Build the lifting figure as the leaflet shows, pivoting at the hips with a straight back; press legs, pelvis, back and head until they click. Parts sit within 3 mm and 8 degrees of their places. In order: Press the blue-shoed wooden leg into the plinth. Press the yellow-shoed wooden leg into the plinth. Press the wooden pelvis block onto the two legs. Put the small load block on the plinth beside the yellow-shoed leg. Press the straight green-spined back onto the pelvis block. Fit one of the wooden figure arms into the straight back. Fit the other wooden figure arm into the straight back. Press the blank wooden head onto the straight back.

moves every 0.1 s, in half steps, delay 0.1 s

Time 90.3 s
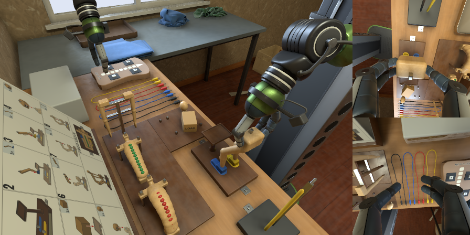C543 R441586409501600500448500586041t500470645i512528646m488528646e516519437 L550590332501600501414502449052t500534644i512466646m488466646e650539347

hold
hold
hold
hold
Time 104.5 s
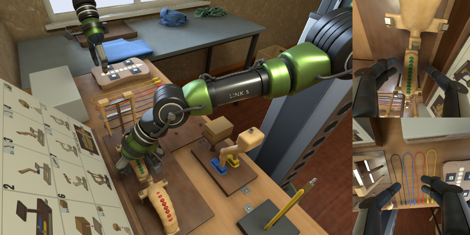C543 R440586409501600500448500586041t500470645i512528646m488528646e516520437 L480620331490598516414500449058t500538645i512463647m488463647e582535340

L500532504
L500532504t500496500i500504500m500504500
L500526504t500493499i500506499m500506499
L502520505t500497500i500503500m500503500
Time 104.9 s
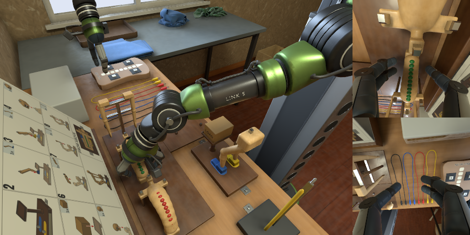C543 R440586409501600500448500586041t500470645i512528646m488528646e516520437 L479625331491598517414501449055t500536645i512465647m488464647e577533340

L501512503t500495500i500505500m500505500
L502506501t500492501i500508501m500508501
Lt500497500i500502500m500502500
L503502499t500489497i500509498m500509498
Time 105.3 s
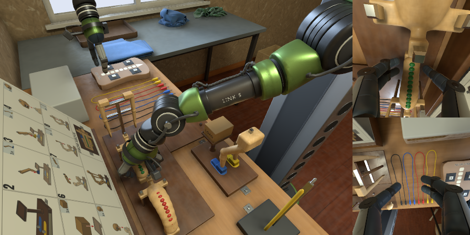C543 R440586409501600500448500586041t500470645i512528646m488528646e516520437 L479628332491598517414501449040t500529645i512471647m488471647e576532340

L503502499t500494500i500506500m500506500
Lt500497500i500502500m500502500
L504498500t500490497i500506498m500507498
L504496500t500479491i500515495m500517494
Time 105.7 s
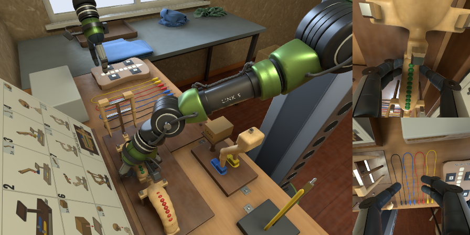C543 R440586409501600500448500586041t500470645i512528646m488528646e516520437 L479628332491598516414500449033t500525645i512476646m488474646e575532340

L504492502t500473487i500520492m500522492
L504488502t500475489i500518494
L504482502t500474489i500519494m500524492
L504474502m500525491
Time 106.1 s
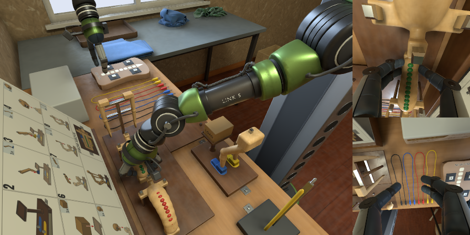C543 R440586409501600500448500586041t500470645i512528646m488528646e516520437 L479628332491598516414501449027t500522643i512480644m488475646e576532340

L501468503
L502470501
L502482501
L503490499
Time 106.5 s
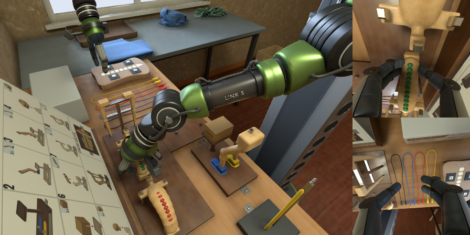C543 R440586409501600500448500586041t500470645i512528646m488528646e516520437 L480623332491598516414500449027t500521643i512480645m488475646e579534341

hold
hold
hold
hold
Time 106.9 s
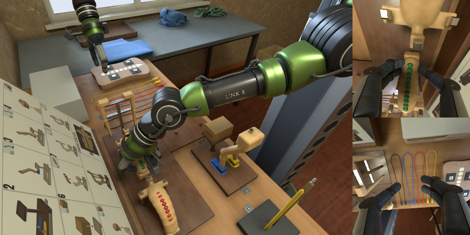C543 R440586409501600500448500586041t500470645i512528646m488528646e516520437 L479623332491598516414501449027t500521643i512480645m488475646e579534341

L509482499
L518464499500500500500
L535448499501500498500
L554440501500500496500
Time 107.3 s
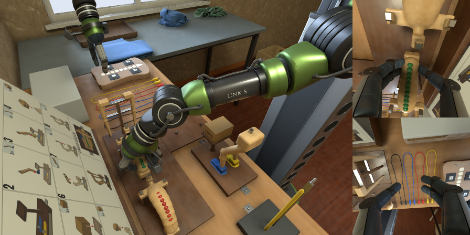C543 R440586409501600500448500586041t500470645i512528646m488528646e516520437 L480620332491598516414500449027t500521643i512480645m488475646e582535341

L575426501500500494500
L595416500500500494500
L608406499500500494500i500517494m500526489
L617402501500502494500
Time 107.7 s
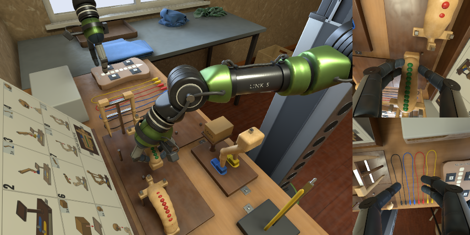C543 R440586409501600500448500586041t500470645i512528646m488528646e516520437 L494606332494599516414503448027t500521643i512480645m488475646e601542343

L618402501500502494500
L620404502500502494500
L620404502500502494500
L620404502500502494500
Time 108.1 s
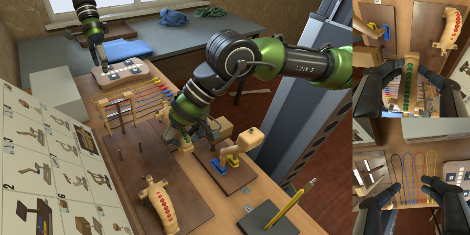C543 R440586409501600500448500586041t500470645i512528646m488528646e516519437 L515590332497599516414505449027t500521643i512480645m488475646e619544345

L620410502500502494500
L620420504500502494500
L611444509502502494500
L598470510
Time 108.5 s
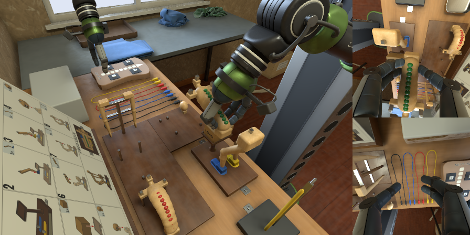C543 R440586409501600500448500586041t500470645i512528646m488528646e516519437 L535574333499599516414507450027t500521643i512480645m488475646e635543347

L574500509
L549516507503500499500
L526518504
hold
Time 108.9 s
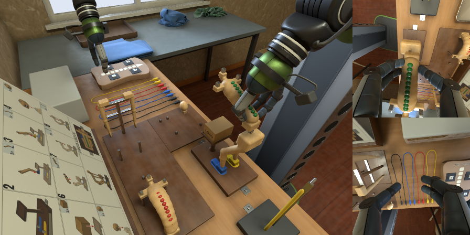C543 R440586409501600500448500586041t500470645i512528646m488528646e516519437 L547574335500599517414509450027t500521643i512480645m488475646e645541349

hold
hold
hold
hold
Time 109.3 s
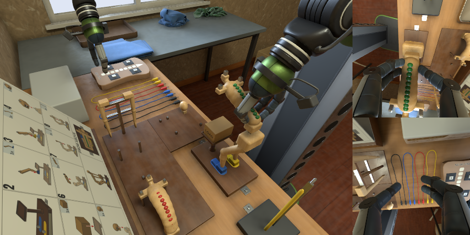C543 R440586409501600500448500586041t500470645i512528646m488528646e516519437 L548575335501599517414509450027t500521643i512480645m488475646e645541349

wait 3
L502500501500502500500i500516495m500527488
L504502500
L504502500500504500500
L504504500500502500500
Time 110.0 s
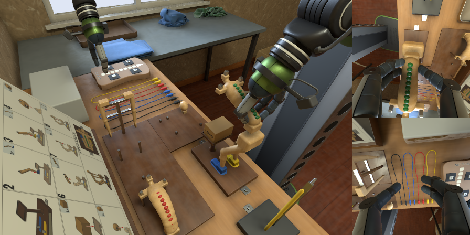C543 R440586409501600500448500586041t500470645i512528646m488528646e516519437 L548575335501599517413509451027t500521643i512480645m488475646e645541350

L502506501
L502508501
L502510501
L503512499
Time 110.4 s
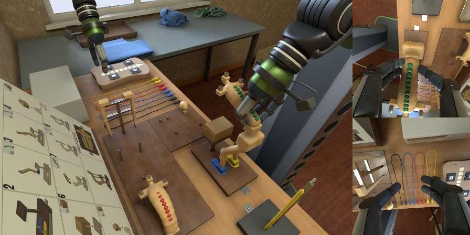C543 R440586409501600500448500586041t500470645i512528646m488528646e516519437 L548577335501599517413509452027t500521643i512480645m488475646e645541350

L503512499
L502510501
L502508501
L504506502
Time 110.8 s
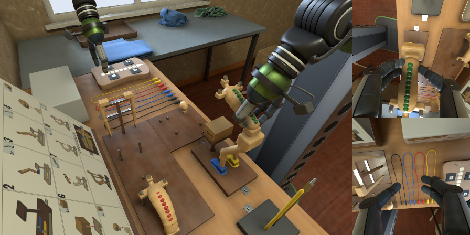C543 R440586409501600500448500586041t500470645i512528646m488528646e516519437 L548579335501599517413509452027t500521643i512480645m488475646e646541350

L504506500
L504508500
L503510499t500476490
L502510501
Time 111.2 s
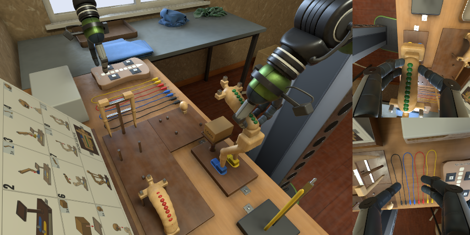C543 R440586409501600500448500586041t500470645i512528646m488528646e516519437 L548579335501599517413509452027t500521643i512479645m488475646e646540350

L502512501
L504514500
L504516500
hold
L502500501t500475489i500519493m500523492
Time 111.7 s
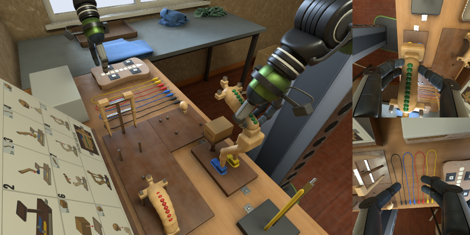C543 R440586409501600500448500586041t500470645i512528646m488528646e516519437 L548579335501599517413509452027t500521643i512479645m488475646e646540350

hold
hold
L503500499
hold
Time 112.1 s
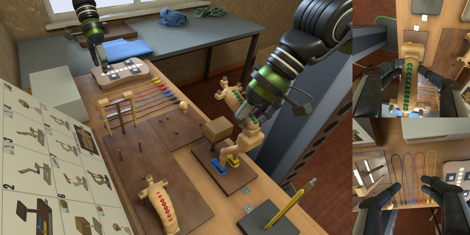C543 R440586409501600500448500586041t500470645i512528646m488528646e516519437 L548579335501599517413509452027t500521643i512479645m488475646e646541350

hold
L504498502
hold
L504496502
hold
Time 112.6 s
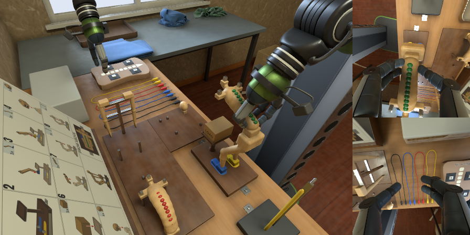C543 R440586409501600500448500586041t500470645i512528646m488528646e516519437 L548579335501599517413509452027t500521643i512479645m488475646e646541350

hold
L504498502
L504502502
L503506499
L503508499
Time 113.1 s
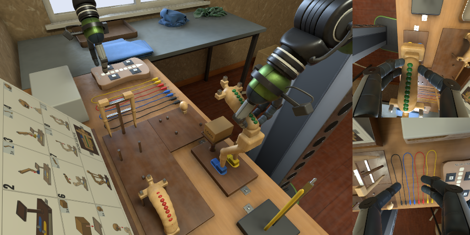C543 R440586409501600500448500586041t500470645i512528646m488528646e516519437 L548579335501599517413509452027t500521643i512479645m488475646e646540350

hold
hold
hold
R506498481 L504508502
R511496459 L504510502
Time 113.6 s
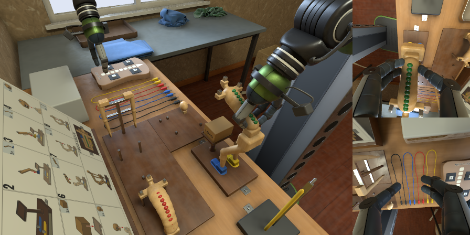C543 R440586409501600500448500586041t500470645i512528646m488528646e516519437 L548579335501599517413509452027t500521643i512479645m488475646e646540350

R516494431
R519492408
R524490384
R528488371
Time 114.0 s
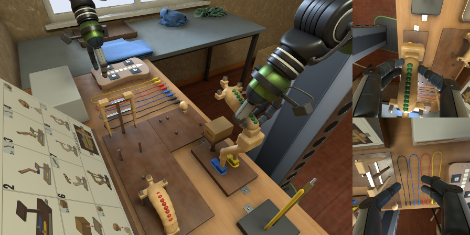C543 R443585397501600500448500586041t500470645i512528646m488528646e517519431 L548579335501599517413509452027t500521643i512479645m488475646e646540350

R529488373
R526492390
R521506418
R516518446
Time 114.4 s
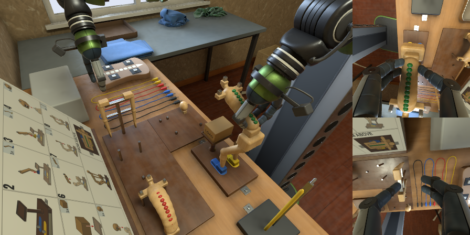C543 R447584378501600501448500586041t500470645i512528646m488528646e518517423 L548579335501599517413509452027t500521643i512479645m488475646e646541350

R509516473
R505508489
hold
hold
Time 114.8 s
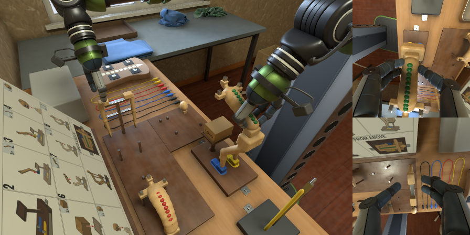C543 R449586371501600500448500586041t500470645i512528646m488528646e517516420 L548579335501599517413509452027t500521643i512479645m488475646e646541350

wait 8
Lm500525491
hold
hold
R501512503500502500500
R501526503
R501534503
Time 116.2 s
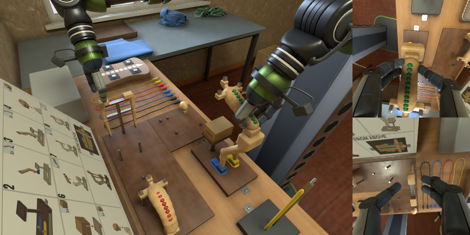C543 R449588371501600500449500586041t500470645i512528646m488528646e517516420 L548579335501599517413509452027t500521643i512479645m488475646e646541350

R501532503t500504500i500496500m500496500
R501526503i500497500m500497500
R502520501t500512497i500491498m500491498
R502514501t500505500i500496500m500496500
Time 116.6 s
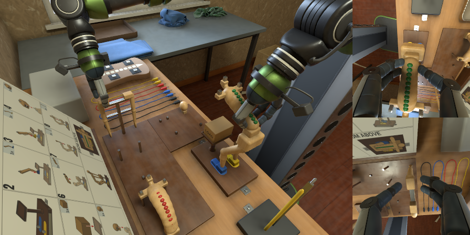C543 R449593371501600500449500586034t500474645i512525646m488525646e515514419 L548579335501599517413509452027t500521643i512479645m488475646e646540350

R502508501t500507501i500493501m500493501
R502504501t500500501i500500501m500500501
R500502500t500510497i500492498m500492498
Rt500505500i500495500m500495500
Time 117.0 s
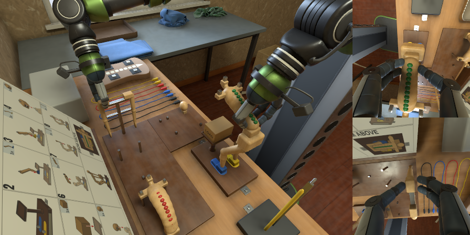C543 R449595371501600500449500586022t500480645i512520647m488520647e515513419 L548579335501599517413509452027t500521643i512479645m488475646e646540350

R502502501t500499501
R502498501i500502501m500497501
R502496501m500495500
R502492501t500507498i500495499m500496499
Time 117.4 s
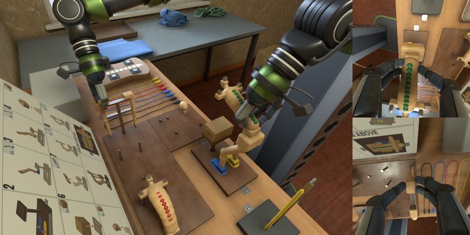C543 R448595371501600500449500586018t500480646i512517647m488515647e515513419 L548579335501599517413509452027t500521643i512479645m488475646e646541350

R502488501t500519493i500486495m500488495
R502482501t500528486i500478491m500480490
R502476501t500529484i500478490m500478489
R502476501i500477490m500477489
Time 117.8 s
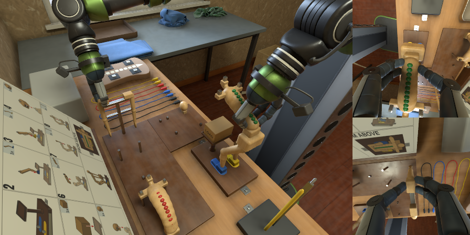C543 R448593371501600500449500586012t500484645i512514646m488513646e516514419 L548579335501599517413509452027t500521643i512479645m488475646e646541350

R502476501i500477489m500476488
Rt500527486
hold
R502496501
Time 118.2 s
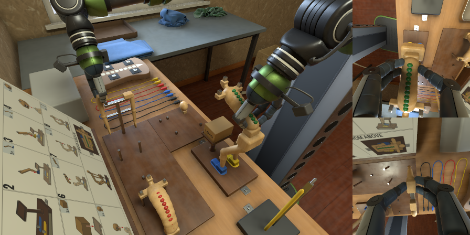C543 R448590371501600500449500586012t500485644i512515646m488514646e517515420 L548579335501599517413509452027t500521643i512479645m488475646e646540350

hold
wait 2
R505492487502500505500
R510486470502500512500
R520488447503498519500
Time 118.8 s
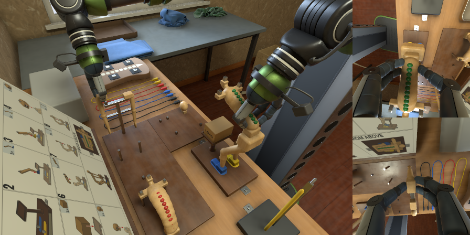C543 R449589370499600501449499586012t500485644i512515646m488514646e518517419 L548579335501599517413509452027t500521643i512479645m488475646e646540350

R532494433504498521500
R559490431508498518500
R585478440509498510500
R610460463510498496500
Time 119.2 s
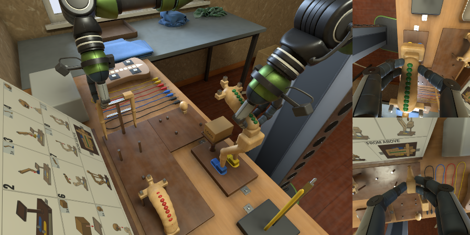C543 R455587359488599504449491585012t500485644i512515646m488514646e529523416 L548579335501599517413509452027t500521643i512479645m488475646e646540350

R625446487509498482500
R630440500507500477500
R633442499504500480500
R636450480498498490500
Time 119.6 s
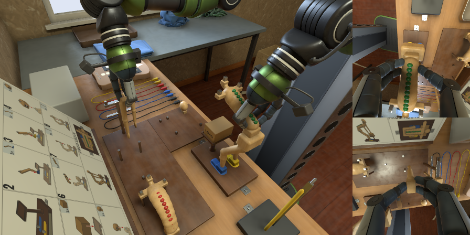C543 R477578356496600509447491584012t500485644i512515646m488514646e540531418 L548579335501599517413509452027t500521643i512479645m488475646e646541350

R636458463494498500500
R638464455492496503500
R637464457492498503500
R631462472496498500500t500526487i500476489
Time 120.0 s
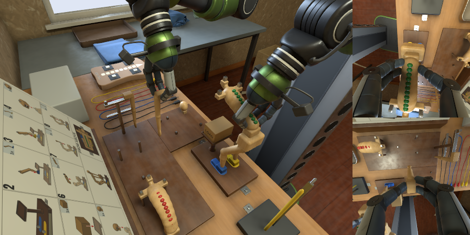C543 R500571350496600505446494584012t500485644i512515646m488514646e554537421 L548579335501599517413509452027t500521643i512479645m488475646e646541350

R622458488499498497500
R606462501
R588470506
R566486508
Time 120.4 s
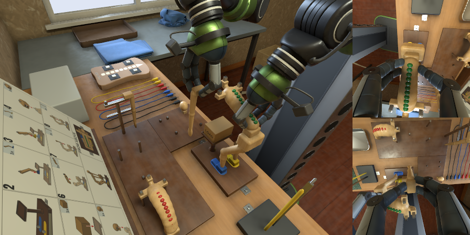C543 R521564348496600504445495583012t500485644i512514646m488514646e562540425 L548579335501599517413509452027t500521643i512479645m488475646e646541350

R550498505501500498500
R531504504
R514502502501500498500
hold
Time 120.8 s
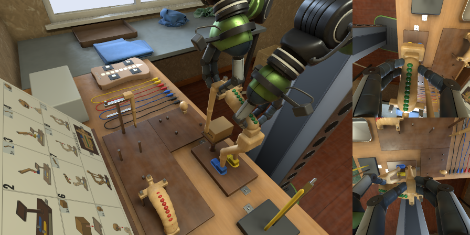C543 R529563348497600504445494583012t500485644i512514646m488514646e565541426 L548579335501599517413509452027t500521643i512479645m488475646e646541350

hold
hold
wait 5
R499498502
R499500502501498498500
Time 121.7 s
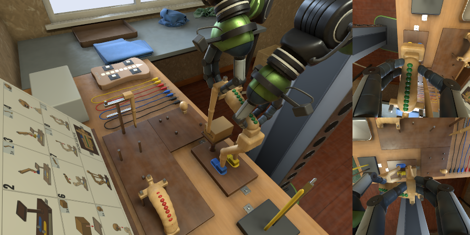C543 R529564348497600505445495583012t500485644i512514646m488514646e565541426 L548579335501599517413509452027t500521643i512479645m488475646e646541350

R499502502
R499506502i500476488
R501508503
R501512503
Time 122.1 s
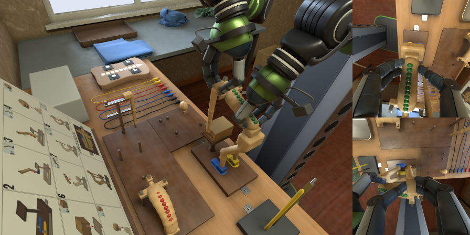C543 R529564349498600505444495583012t500485644i512514646m488514646e565541426 L548579335501599517413509452027t500521643i512479645m488475646e646541350

R502514501
R502514501
R502512501
R502508501
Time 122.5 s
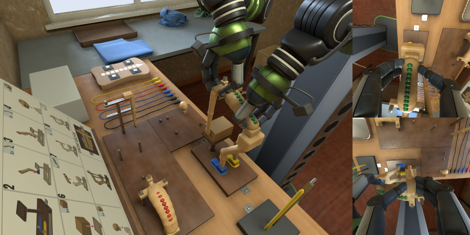C543 R529567349498600505444495583012t500485644i512514646m488514646e565541427 L548579335501599517413509452027t500521643i512479645m488475646e646541350

hold
hold
hold
Rt500513495i500487495m500487495
R502498501t500499500i500499500m500499500
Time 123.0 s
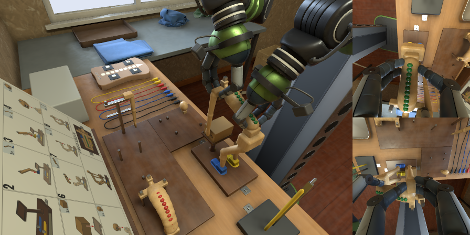C543 R529567349498600505444495583012t500484644i512514646m488514646e565541427 L548579335501599517413509452027t500521643i512479645m488475646e646541350

R502496501t500499500i500501500m500501500
R502492501t500498500i500503500m500503500
R500478500t500497500i500503500m500503500
R497464501t500492500i500508500m500510500
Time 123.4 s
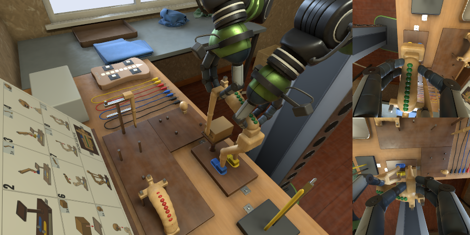C543 R529566349498600505444495583019t500481645i512517647m488517647e565541427 L548579335501599517413509452027t500521643i512479645m488475646e646541350

R475456507494502500500t500489500i500511500m500512500
R450460516487502499500
R421482534483502499500
R401508550483502499500t500499501
